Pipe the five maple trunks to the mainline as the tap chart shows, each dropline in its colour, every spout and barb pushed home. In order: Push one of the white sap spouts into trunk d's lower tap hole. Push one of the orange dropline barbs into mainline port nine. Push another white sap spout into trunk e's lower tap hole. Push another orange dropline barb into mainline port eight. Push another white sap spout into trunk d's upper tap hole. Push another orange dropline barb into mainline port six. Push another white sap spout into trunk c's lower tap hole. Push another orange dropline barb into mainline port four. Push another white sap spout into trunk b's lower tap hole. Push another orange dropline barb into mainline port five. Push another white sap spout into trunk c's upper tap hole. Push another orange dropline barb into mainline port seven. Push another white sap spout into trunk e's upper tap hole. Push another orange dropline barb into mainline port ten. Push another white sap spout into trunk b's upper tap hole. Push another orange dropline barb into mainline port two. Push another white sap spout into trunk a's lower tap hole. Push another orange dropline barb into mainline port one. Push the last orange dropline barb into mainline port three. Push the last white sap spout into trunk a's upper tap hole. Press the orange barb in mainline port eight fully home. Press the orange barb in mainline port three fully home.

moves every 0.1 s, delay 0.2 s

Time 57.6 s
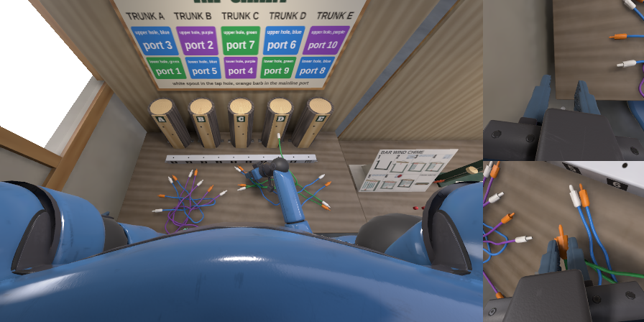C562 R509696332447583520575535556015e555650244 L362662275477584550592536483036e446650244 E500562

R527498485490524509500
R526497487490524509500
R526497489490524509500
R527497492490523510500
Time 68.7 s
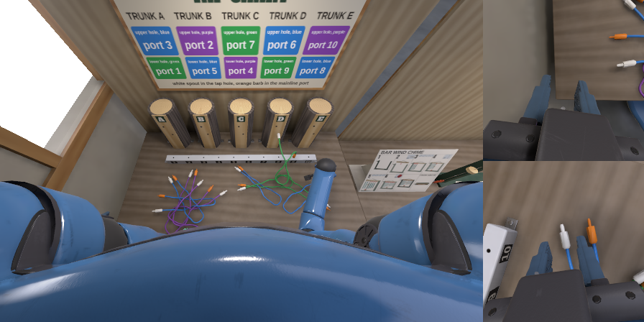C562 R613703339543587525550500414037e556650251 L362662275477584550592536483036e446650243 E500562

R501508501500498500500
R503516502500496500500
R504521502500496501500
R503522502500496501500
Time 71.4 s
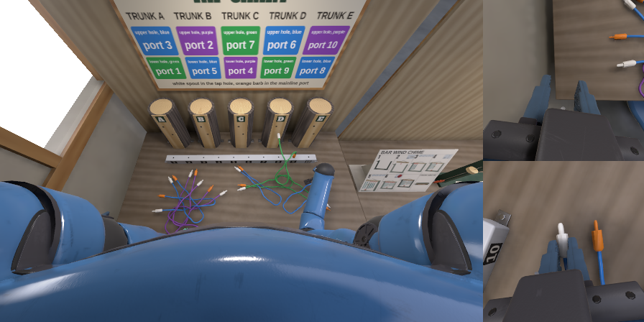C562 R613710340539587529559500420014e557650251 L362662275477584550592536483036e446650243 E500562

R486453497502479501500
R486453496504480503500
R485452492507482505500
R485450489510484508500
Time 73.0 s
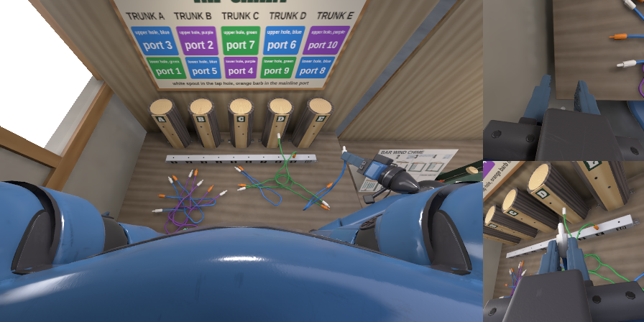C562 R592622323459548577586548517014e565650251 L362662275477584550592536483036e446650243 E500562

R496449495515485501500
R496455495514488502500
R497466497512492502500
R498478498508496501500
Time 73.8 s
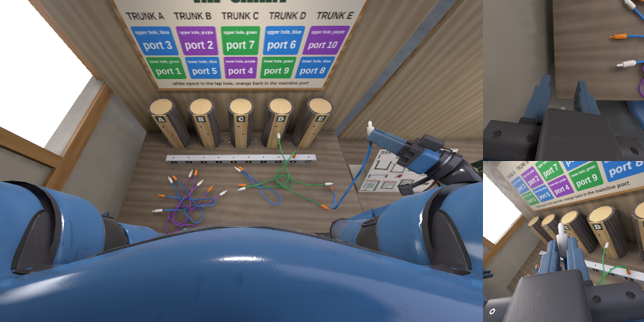C562 R588588319433518572573536558014e586644259 L362662275477584550592536483036e446650243 E500562

hold
hold
hold
hold
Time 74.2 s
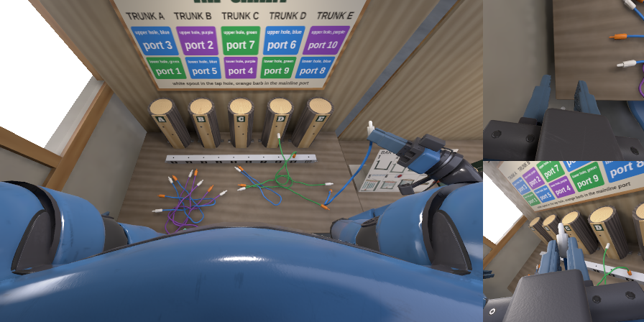C562 R588588319433518572573536558014e586644259 L362662275477584550592536483036e446650243 E500562

hold
hold
hold
hold
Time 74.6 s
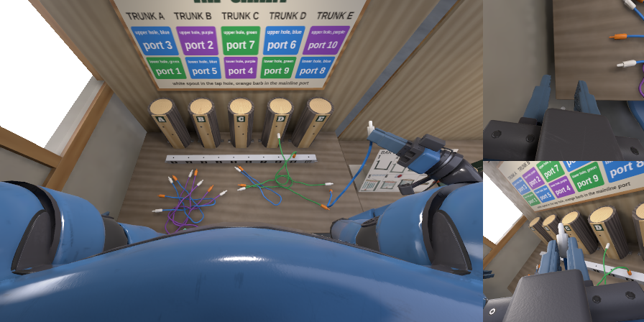C562 R588588319433518572573536558014e586644259 L362662275477584550592536483036e446650243 E500562

hold
hold
hold
hold
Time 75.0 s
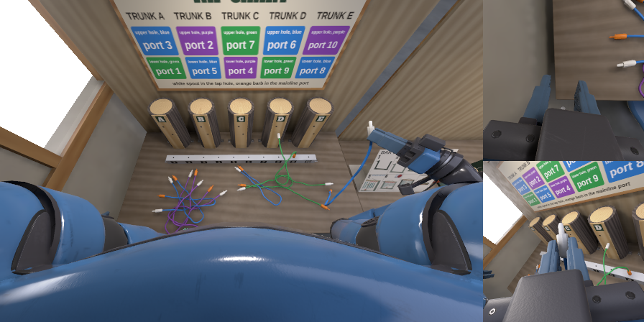C562 R588588319433518572573536558014e586644259 L362662275477584550592536483036e446650243 E500562

hold
hold
hold
hold
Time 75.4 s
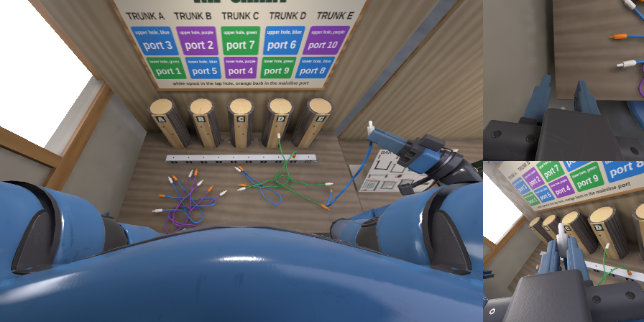C562 R588588319433518572573536558014e586644259 L362662275477584550592536483036e446650243 E500562

hold
hold
R500487500501500499500
R500478500501501498500
R500495499501501498500
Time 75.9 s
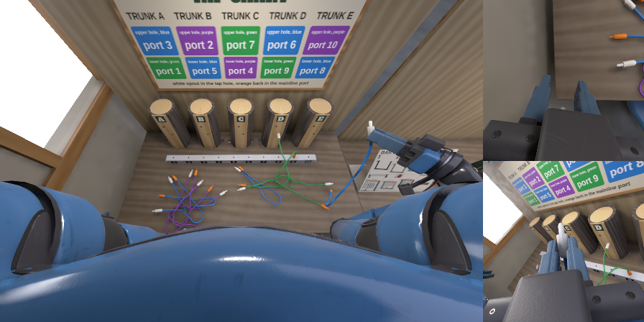C562 R588587319433518572573536558014e586644259 L362662275477584550592536483036e446650243 E500562

R499512499501501498500
R499493500501501498500
R499470499
R500485499500500498500
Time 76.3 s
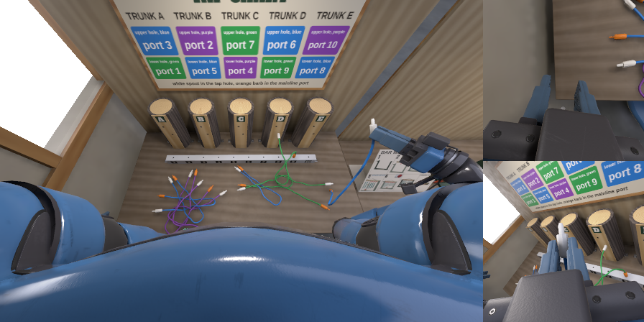C562 R588585319435519574575533558014e588643259 L362662275477584550592536483036e446650243 E500562

R500508500501500498500
R499493500502501498500
R499470500501501498500
R499485499501501498500
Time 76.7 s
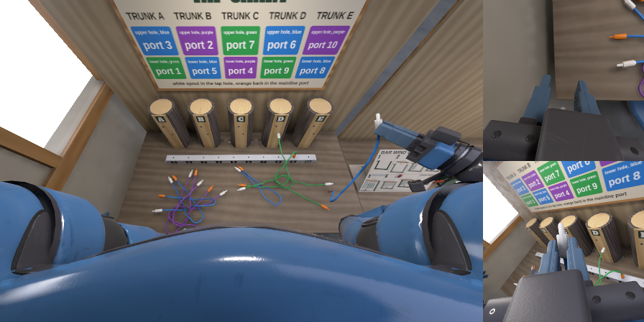C562 R588581319436520574576530558014e592640261 L362662275477584550592536483036e446650243 E500562

R500508499501500498500
R500493500501500498500
R499470500501501498500
R499485500501501498500
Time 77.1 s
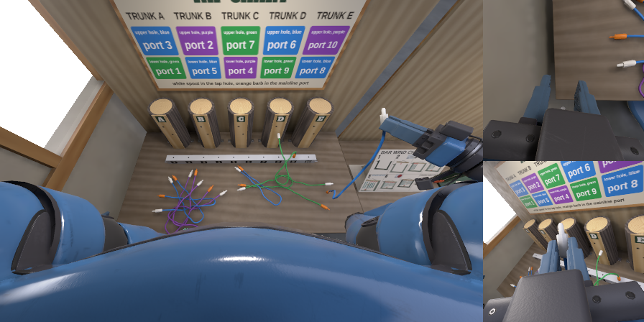C562 R588576318437521575578526557014e597638263 L362662275477584550592536483036e446650243 E500562

R500508499501501498500
R500493499
R499470499501501498500
R499485500
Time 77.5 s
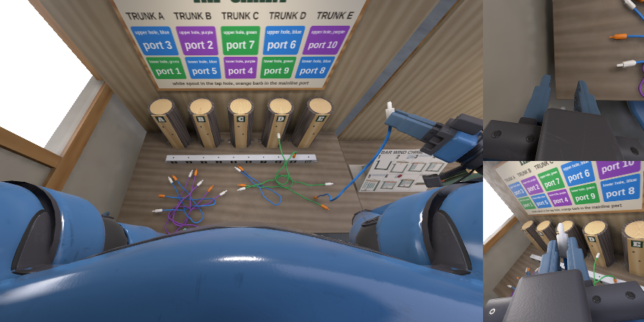C562 R588571318439521576579523557014e601635265 L362662275477584550592536483036e446650243 E500562

R500509500501500498500
R500494500501500498500
R499470499501501498500
R499485499501501498500
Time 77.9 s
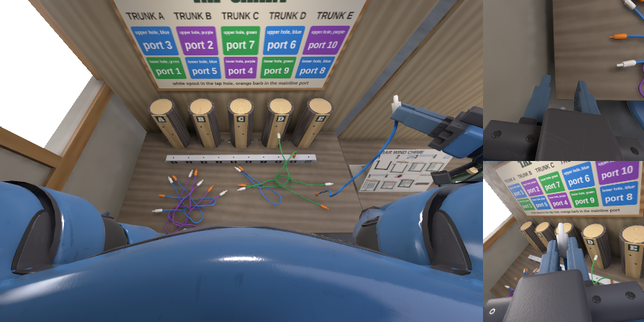C562 R587566318440522577580520556014e606631266 L362662275477584550592536483036e446650243 E500562

R500508500501501498500
R500493500501501498500
R499470499
R499485499501500498500
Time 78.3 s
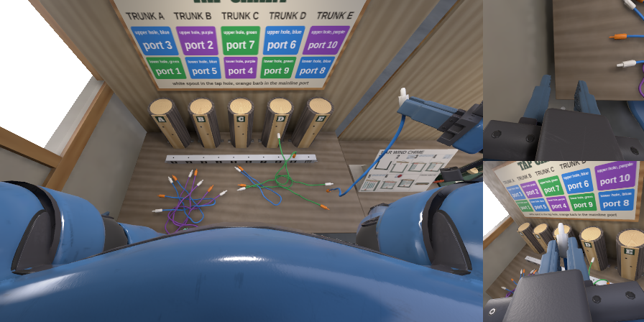C562 R587561318442523578582516555014e610627268 L362662275477584550592536483036e446650243 E500562

R500508500501500498500
R500493500501501498500
R499470499501501498500
R499485499501501498500
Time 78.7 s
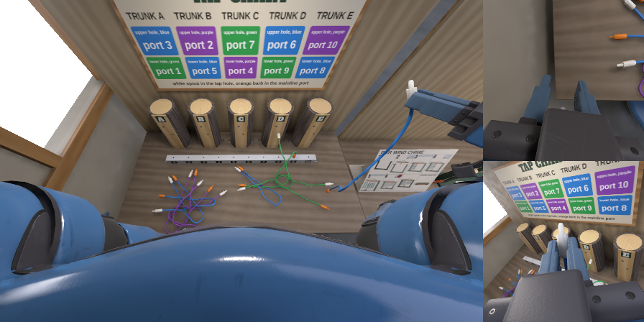C562 R587557318443524579582513555014e615623270 L362662275477584550592536483036e446650243 E500562

R500508500501501498500
R500493500501501498500
R499471499
R499485499500500498500
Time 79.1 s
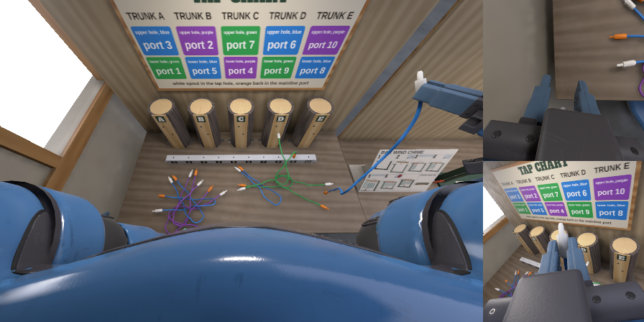C562 R587552318445524580584510554014e619618271 L362662275477584550592536483036e446650243 E500562

R500508500501500498500
R500493500502501498500
R500470500501501498500
R499485499500501498500
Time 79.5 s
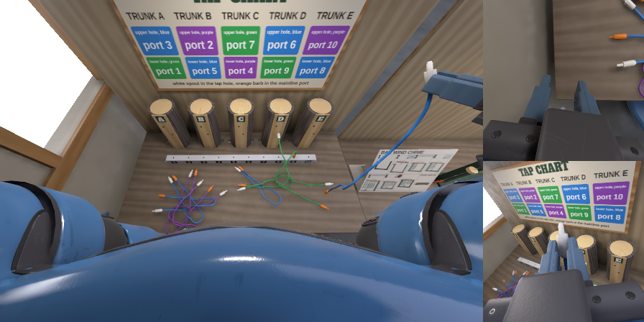C562 R587547318446525581584507554014e623612272 L362662275477584550592536483036e446650243 E500562

R499508499501501498500
R499493500502501498500
R499469500501500498500
R499476499500500498500
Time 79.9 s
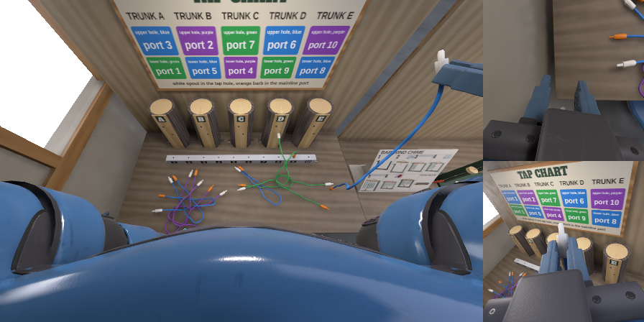C562 R587542318449525582585503552014e627607273 L362662275477584550592536483036e446650243 E500562

R500497499501501498500
R500504500
hold
hold
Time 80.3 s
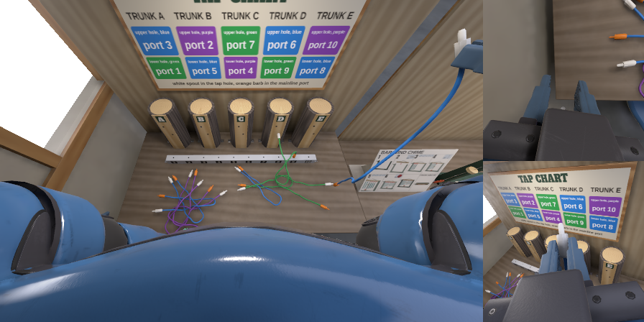C562 R586535317450526583586500551014e631598275 L362662275477584550592536483036e446650243 E500562

hold
hold
hold
hold
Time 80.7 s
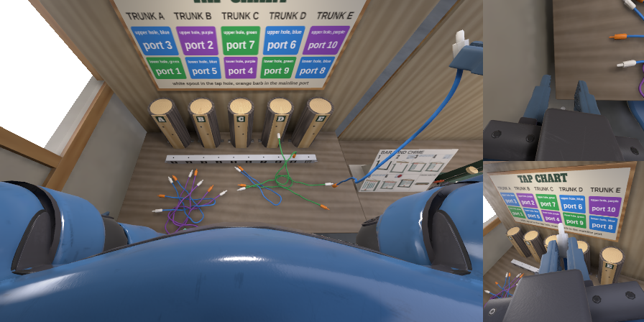C562 R586535318450526583586500551014e631598275 L362662275477584550592536483036e446650243 E500562

hold
hold
hold
hold
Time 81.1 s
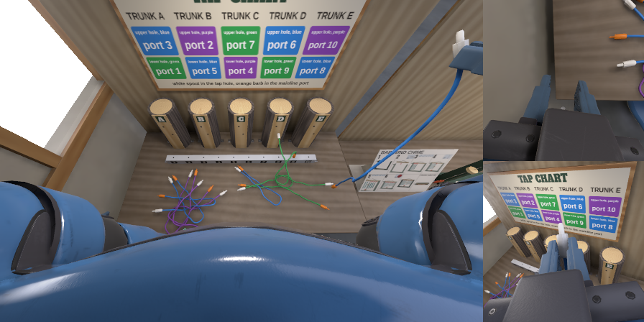C562 R586535318450526583586500551014e631598275 L362662275477584550592536483036e446650243 E500562

hold
hold
hold
hold
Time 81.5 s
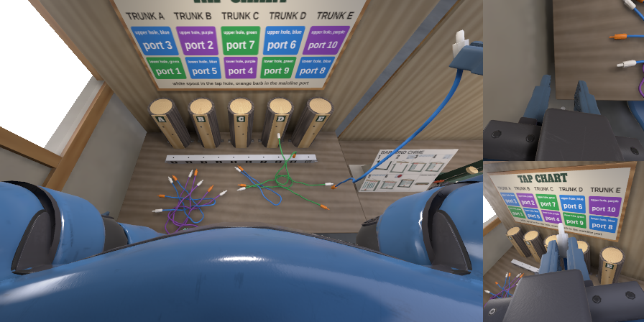C562 R586535318450526583586500551014e631598275 L362662275477584550592536483036e446650243 E500562

hold
hold
hold
hold
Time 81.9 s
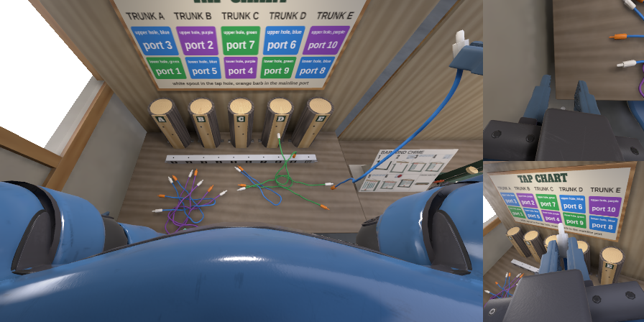C562 R586535318450526583586500551014e631598275 L362662275477584550592536483036e446650243 E500562

hold
hold
hold
hold
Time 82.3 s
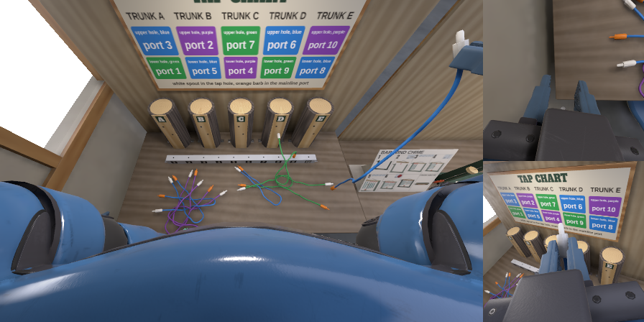C562 R586535318450526583586500551014e631598275 L362662275477584550592536483036e446650243 E500562

hold
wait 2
R503509498
R508520495
R513532492500499500500
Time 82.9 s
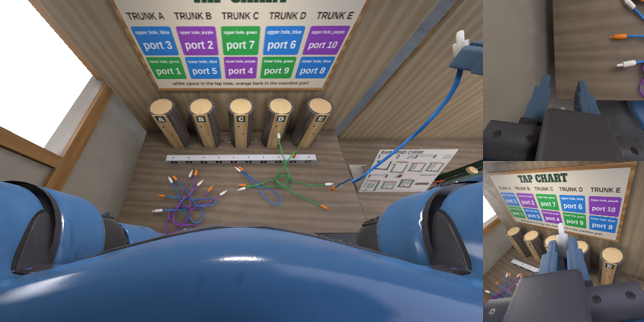C562 R587536317450526583586500552014e631598275 L362662275477584550592536483036e446650243 E500562

R517541490
R518549492499501500500
R518554497
R514552508499503499500
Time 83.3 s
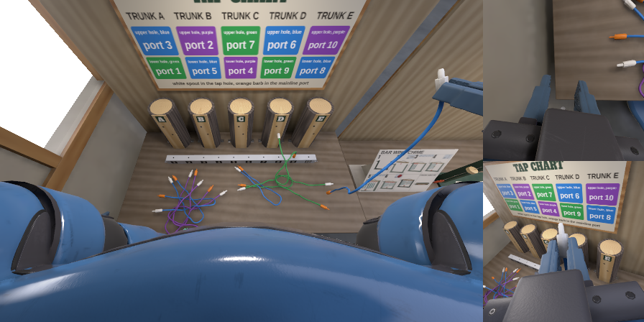C562 R593551314450525583585500552014e624614267 L362662275477584550592536483036e446650243 E500562

R509547518499505499500
R505543527499507499500
R503539533499508499500
R502537535499508500500
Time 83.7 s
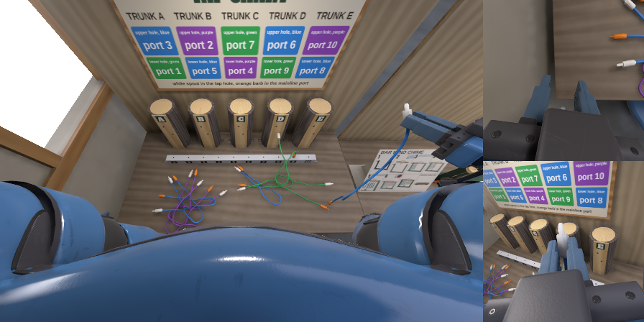C562 R598574319454526585588500547014e605633262 L362662275477584550592536483036e446650244 E500562

R502537534498508500500
R502538533497508499500
R502540533495507499500
R502542532492507499500
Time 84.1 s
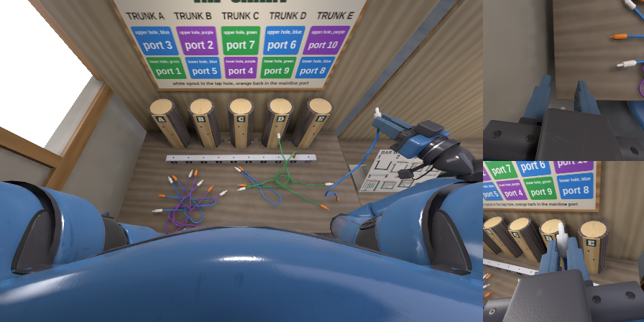C562 R599591334464528589593501537014e587643262 L362662275477584549592536483036e446650243 E500562

R502543531490508498500
R502545529487508498500
R502547527484508498500
R503548525481508497500
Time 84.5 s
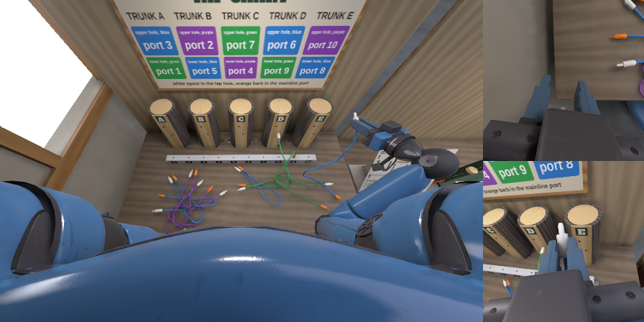C562 R599610348474541588596502527014e575646262 L362662275477584550592536483036e446650243 E500562

R503549524479508497500
R503549523478509496500
R503548522478509495500
R502544520482508496500
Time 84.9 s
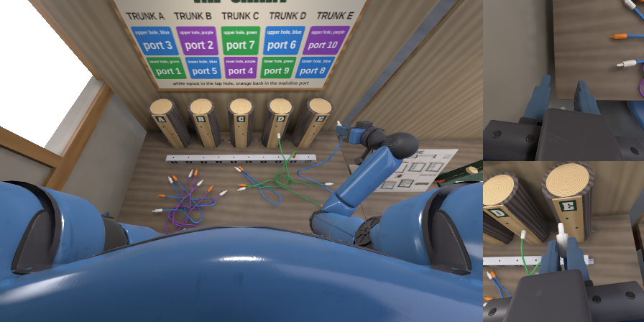C562 R600633359486566574599504515014e571646266 L362662275477584550592536483036e446650244 E500562

R502539519487506497500
R501534518492504498500
R501530516495503499500
R501527516
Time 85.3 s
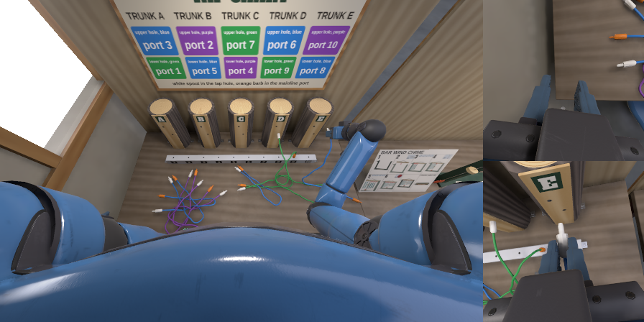C562 R601652367497582557600501505014e570645273 L362662275477584550592536482036e446650243 E500562

R501526516
R500521514
R499514510
R500507505
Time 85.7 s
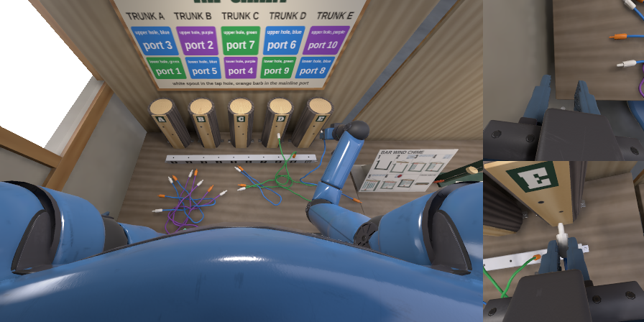C562 R601665374498584554600500503014e569644275 L362662275477584550592536483036e446650243 E500562

hold
hold
hold
hold
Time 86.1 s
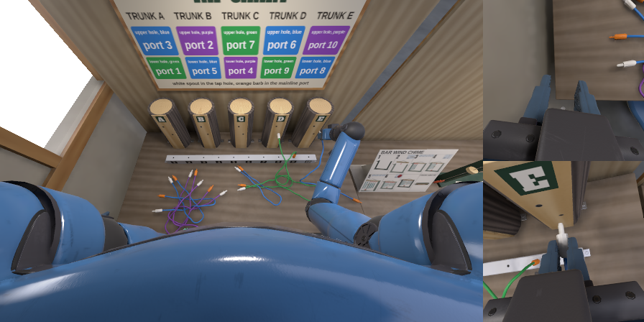C562 R601668376498584554600500503014e569644276 L362662275477584550592536483036e446650243 E500562

hold
R499509501
R499520502
R500528503
R500529504
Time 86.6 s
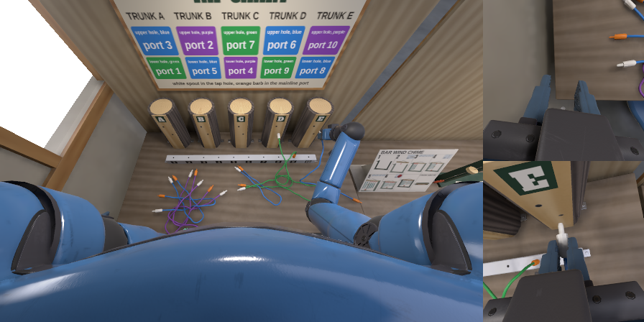C562 R600669376498584554600500502014e569644276 L362662275477584550592536483036e446650243 E500562

R500523506
R500514508500501499500
R500506510
R499501511
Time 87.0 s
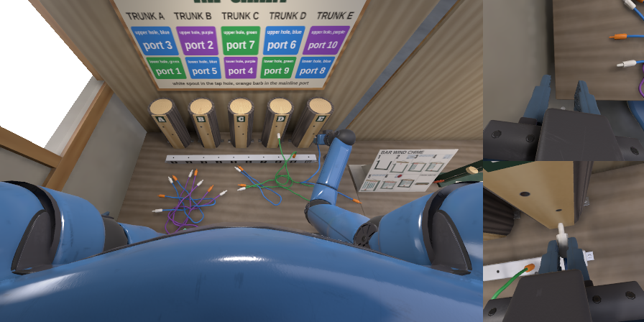C562 R600681378498584554600500503014e568644275 L362662275477584550592536483036e446650243 E500562

R499499510
R500499509
hold
R500500501
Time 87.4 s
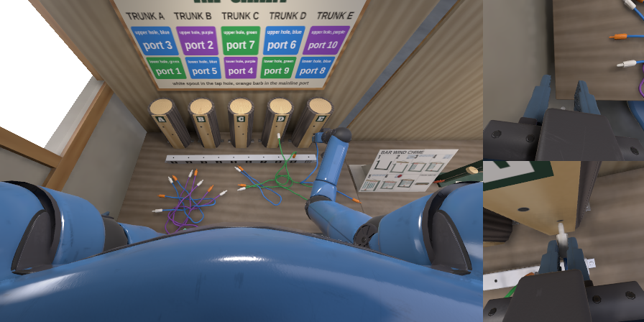C562 R600683383499584554600500502014e569643278 L362662275477584550592536483036e446650243 E500562

R500499500501500500500
hold
R500499501
R500499503
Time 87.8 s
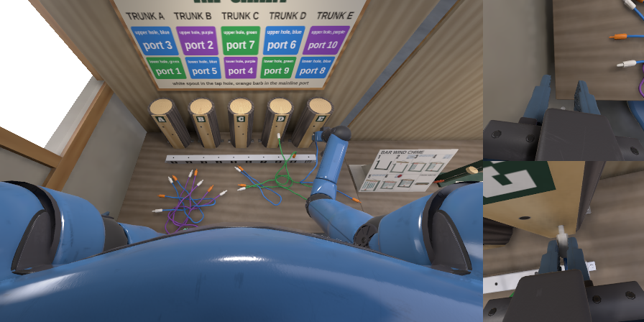C562 R600683384499584554600500502014e569643279 L362662275477584550592536483036e446650243 E500562

R500499506
R500500508
R500500510
R500500510
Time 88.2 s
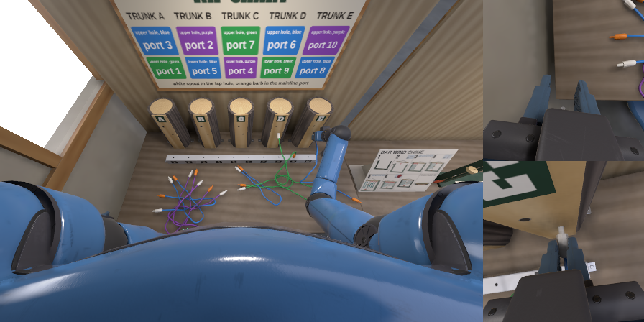C562 R600683385499584554600500502014e569642281 L362662275477584550592536483036e446650244 E500562

R501501511
R501501512
hold
hold
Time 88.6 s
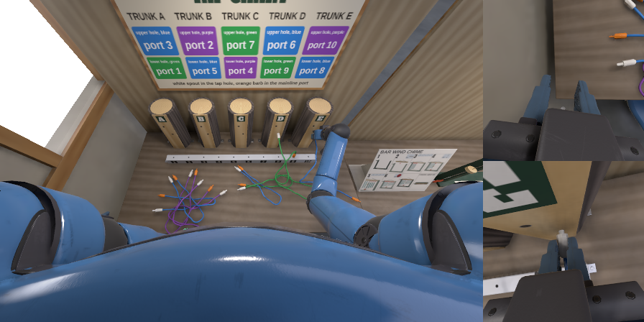C562 R600683388499585553600500502014e570641284 L362662275477584550592536483036e446651245 E500562

hold
R501501508
R501500505
R500500503
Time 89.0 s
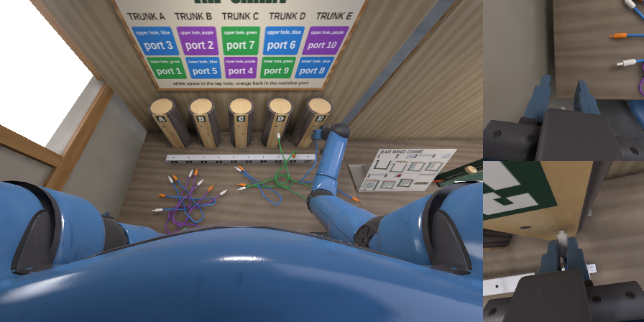C562 R600683388499585553600500502014e570641284 L362662275477584550592536483036e446651245 E500562

R500499501
R500499501
R500499501
hold
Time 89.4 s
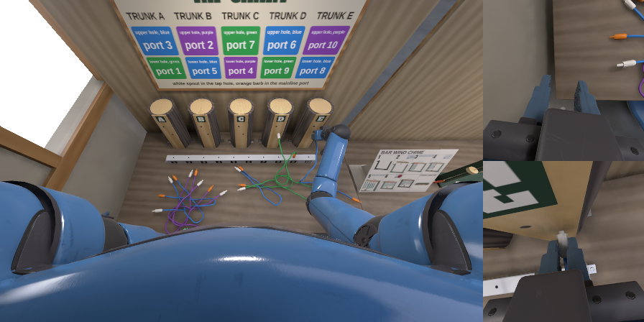C562 R600683386499584554600500502014e569642281 L362662275477584550592536483036e446650243 E500562

hold
hold
R500499504
R500499507
R500500510
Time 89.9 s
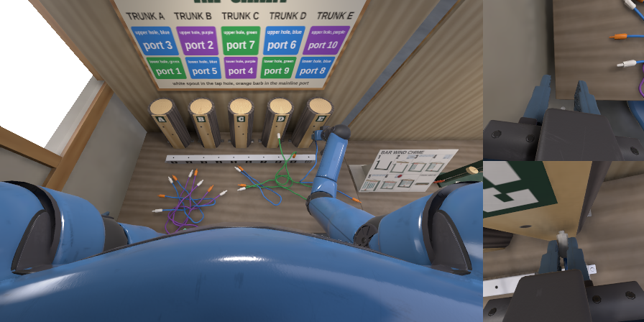C562 R600683386499584554600500502014e569642281 L362662275477584550592536483036e446650243 E500562

R501501512
R501502514
R501504515
R499503515
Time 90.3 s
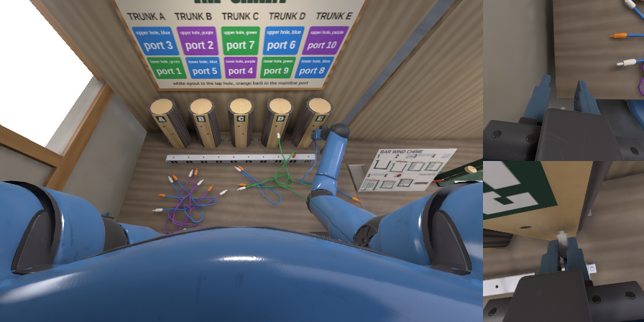C562 R600683388499584554600500502014e570641285 L362662275477584550592536483036e446651245 E500562

R497502511
R500501511
R504501511
R503498511
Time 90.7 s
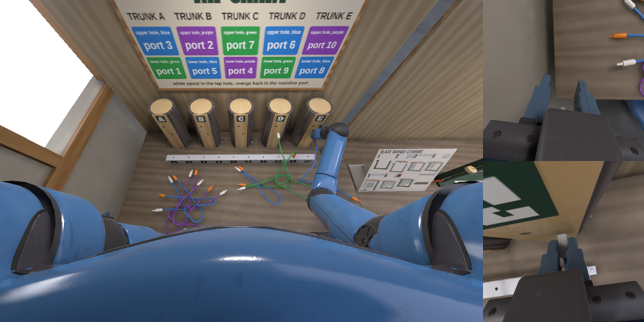C562 R600683389499585553600500502014e570641285 L362662275477584550592536483036e446651245 E500562

R500495511
R499496509
R500497506
R500498502
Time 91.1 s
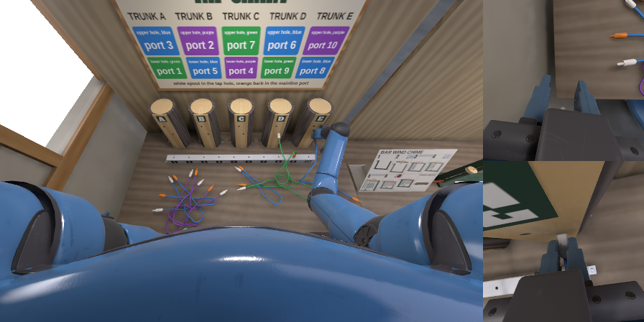C562 R600683389499585552600500502014e571640285 L362662275477584550592535483036e446651245 E500562

R500498499
R499498498
R499498497
hold
